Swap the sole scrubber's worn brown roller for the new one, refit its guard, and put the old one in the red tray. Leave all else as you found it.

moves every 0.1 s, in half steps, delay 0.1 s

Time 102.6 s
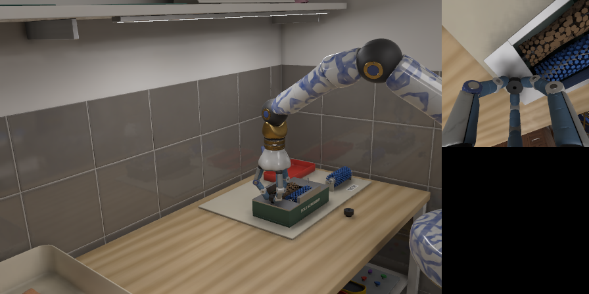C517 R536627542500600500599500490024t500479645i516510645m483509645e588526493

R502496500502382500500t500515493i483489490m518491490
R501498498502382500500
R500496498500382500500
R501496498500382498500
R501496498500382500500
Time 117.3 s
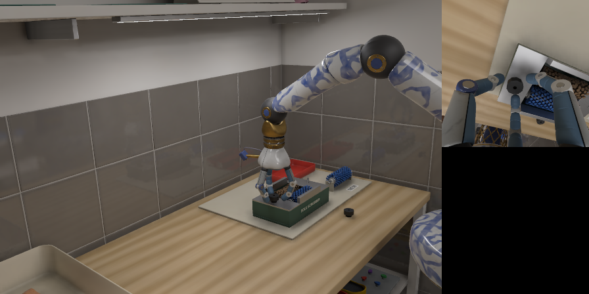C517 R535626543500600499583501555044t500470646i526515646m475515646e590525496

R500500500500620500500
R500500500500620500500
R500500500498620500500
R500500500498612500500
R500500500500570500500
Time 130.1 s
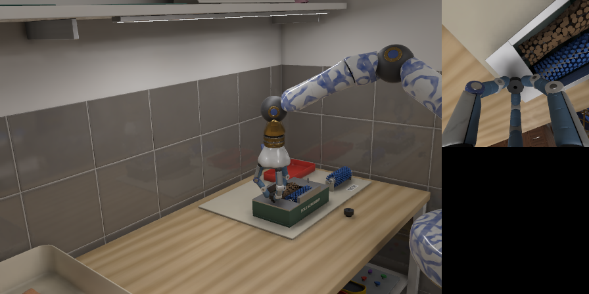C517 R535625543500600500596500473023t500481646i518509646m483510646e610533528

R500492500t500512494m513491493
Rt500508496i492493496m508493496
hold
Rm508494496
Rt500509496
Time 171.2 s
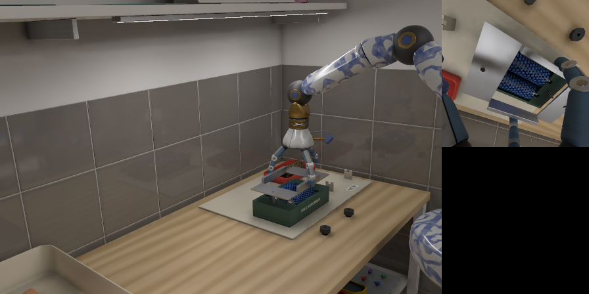C517 R556620565498600498434497425142t500388626i571536645m429536644e620523526

R504522509
R500516502
R500508500
R500502498
R498500499
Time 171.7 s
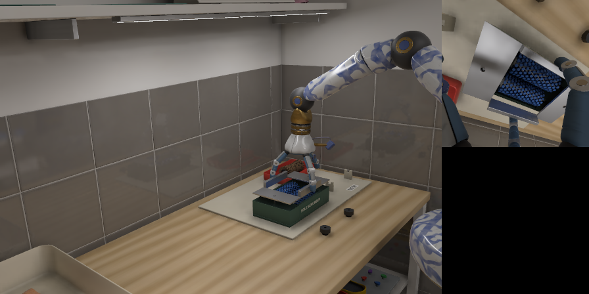C517 R557624567497600497434496425142t500388626i571536645m429536644e619525528

R500500498
R503500497
R504498499
R504498501
R503500503
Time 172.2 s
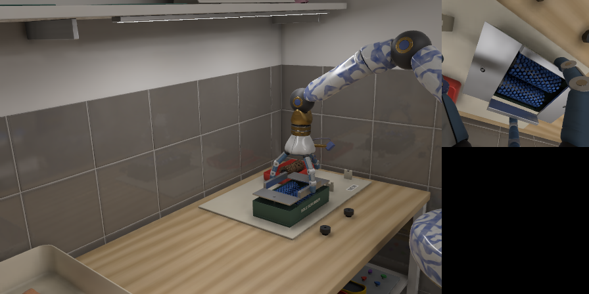C517 R557625567497600498433496425142t500388626i570536645m428536644e619525527

R501500504
R497500503
R496500501
R498500499
R499500496
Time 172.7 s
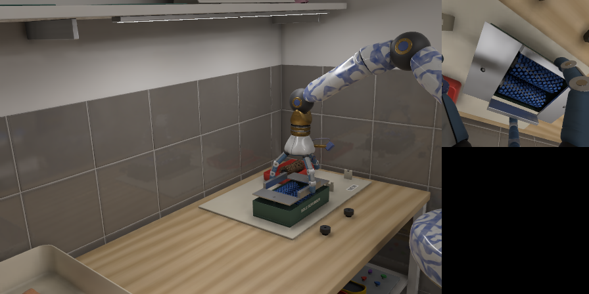C517 R557625567497600497434496425142t500388626i570536645m428536644e619526528

R501502498
R502504500
hold
hold
hold
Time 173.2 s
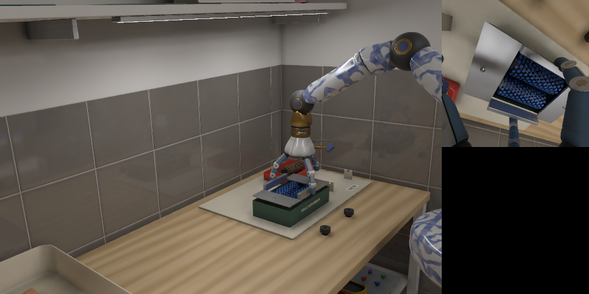C517 R557626567497600498434496425142t500388626i570536645m428536644e619526528

R502502500
R502506500
R500508500
R500508500
R500508500
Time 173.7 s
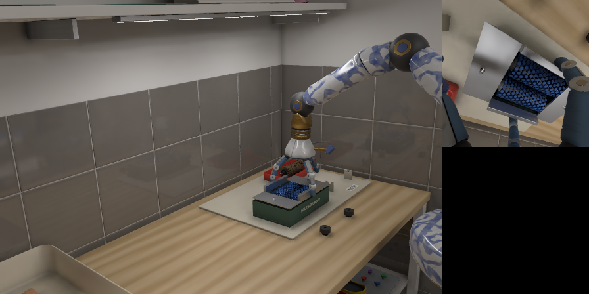C517 R557628567497600497434496425142t500388626i570536645m428536644e619526528

R500508500
hold
hold
Ri498502501m499502500
Ri518511490m481512489
R500500500i523514486m479513487
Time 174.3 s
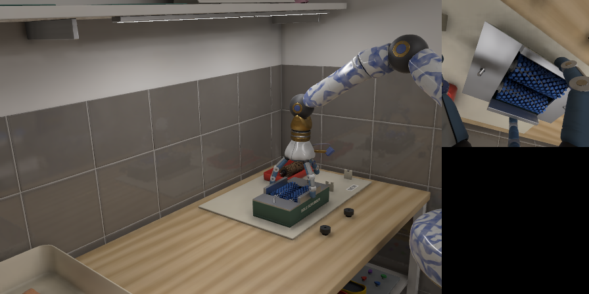C517 R557629567497600497434496425142t500388626i572537645m426537644e618527529

Ri521512486m481512487
R500502500i508506495m494506496
Ri496500503m504501503
Ri492498506m508498506
Ri493498505m507498505
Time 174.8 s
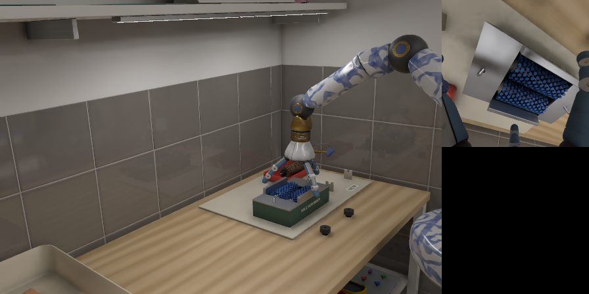C517 R557630567497600497434496425142t500388626i588549636m411550635e618527529

Ri496499503m505499503
hold
hold
R501478498t500534520i481490508m519489508
R502456491500498500500t500541520i477487508m523487508
R508450467500492500500t500535515i479488506m522487506
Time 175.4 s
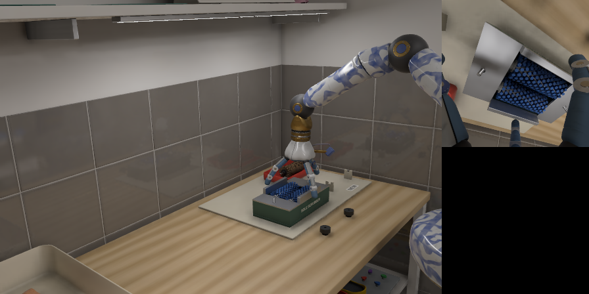C517 R557628567497600497434496425142t500395631i581547640m419547640e619526528

R516456438500482500500t500516504i486491502m515491502
R520468415502468500500t500506501i488493501m513493501
R522484406502456500500t500503500i489494500m512493500
R521492400501448498500t500502500i489494500m511493500
R523494400501446498500t500503500i490494500m511493500
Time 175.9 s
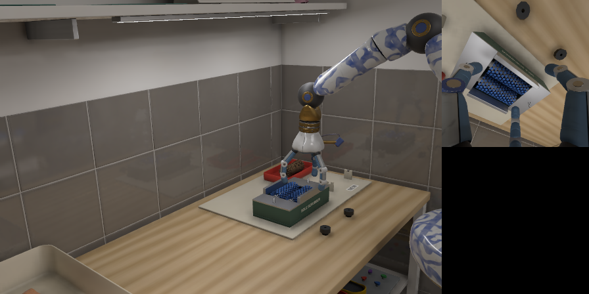C517 R562618547497600499456497410109t500431647i552530647m450529646e626511516

R523498400501448498500t500506500i489494500m511494500
R522508404501448498500t500510500i489494500m511494500
R516534424500450498500t500512500i490494500m511494500
R511558446500454498500t500513500i490494500m510494500
R505560472500462500500t500511500i490494500m510494500
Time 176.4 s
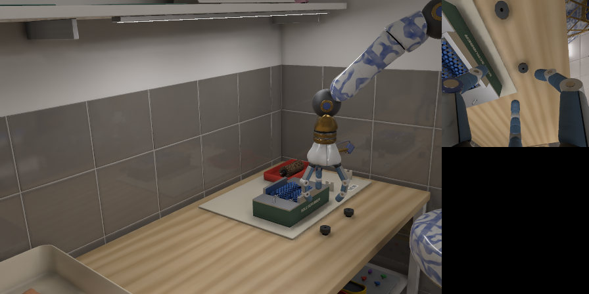C517 R567621525499600500499500400080t500442647i538522647m464521646e628506510

R502550489500472500500t500510500i491495500m504498500
R500530498500484500500t500512500i496497500m504498500
Rt500512500i497498500
Rt500512500i498499500
Rt500505499i493496498m506496499
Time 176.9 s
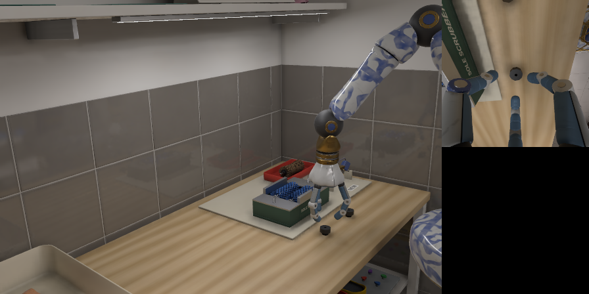C517 R568632521500600500521500402053t500460647i528516647m473516646e624510514

Rt500519493i474485488m525485488
Rt500504500i501500500m500500501
Rt500511497i491495496m510495496
Rt500494503i514508505m487508505
R500502502
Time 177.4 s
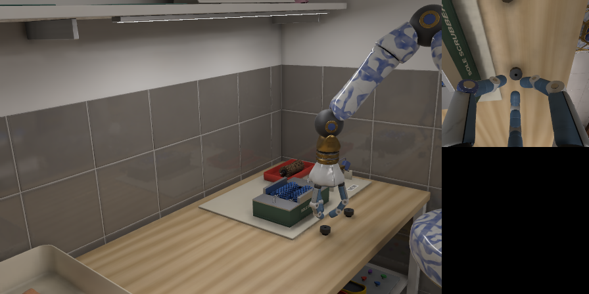C517 R568631521499600500521500402027t500474645i517509643m483510644e624510514

R502520501
R502538500
R502544500
R504540499
R504530499
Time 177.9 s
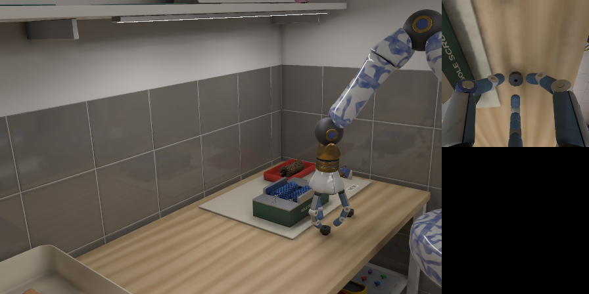C517 R568638521500600500521500402044t500470646i526515646m475515646e621513516

R502518500
R500508500
hold
hold
hold
Rt500505500i496498500m504498500
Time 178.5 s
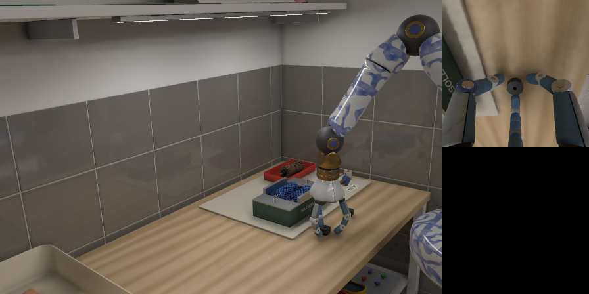C517 R568643521499600500521500402044t500470646i526515646m474515646e618516517

Rt500510500i491495500m509495500
Rt500511500i490495500m509494500
Rt500501500i499499500m501499500
R500500500500498500500t500505498i494496497m506496497
Rt500509496i488493494m512493494
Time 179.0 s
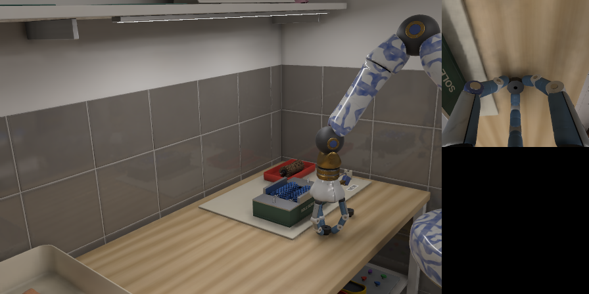C517 R568643521499600500521500402028t500478646i519511646m481511646e618516517

Rt500514495i484491492m516491492
R500496500t500512495
R500478500
R500456500
R500432498500492500500
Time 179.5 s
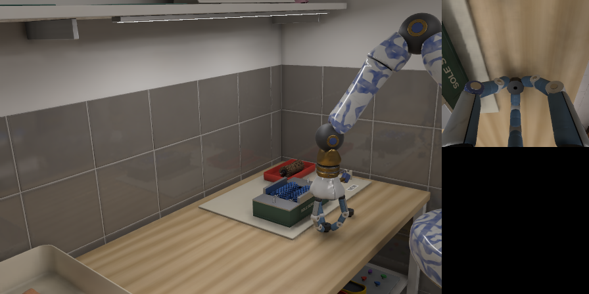C517 R568638521499600500522500402024t500481646i517510645m483510645e621513516

R500414500500478498500
R493406506500468498500
R481410513500464500500
R454434530500462500500
R431464546500462500500
